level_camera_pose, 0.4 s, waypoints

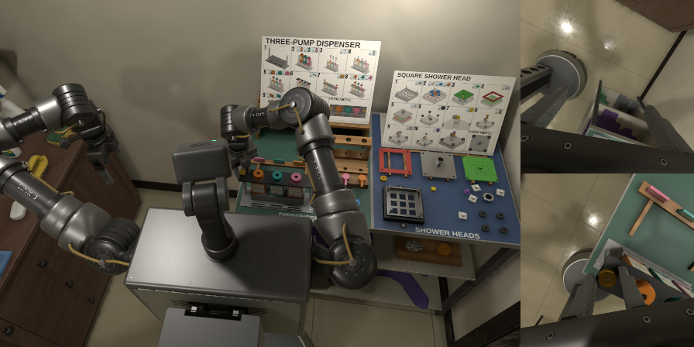R -121 1063 782, 0 100 0, 84 0 55, 33. L -497 890 698, 0 100 0, -5 0 100, 110. Base. Camera 2057, -4 81 59, 100 6 0
R470766446500600500584500555033 L376723425500600500495500600110 B500500500

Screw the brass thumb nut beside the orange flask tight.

R470766445500600500507500600033
